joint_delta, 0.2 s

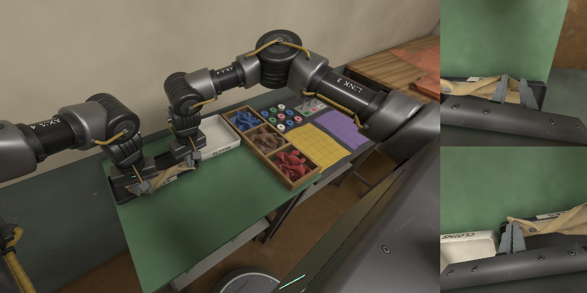R joints 97 -2 -111 76 -72 12 169, 549 -17 62, 0 -1 -100, 0 100 -1, 2. L joints 100 19 -113 95 -69 8 153, 538 155 68, 0 0 -100, 23 97 0, 24. Torso joints 753. Base. Camera 162 175 615, 52 -43 -74, -60 -80 5

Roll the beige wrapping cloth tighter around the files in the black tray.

R500500500500500500500502 L509501494491502512431500 B500500500
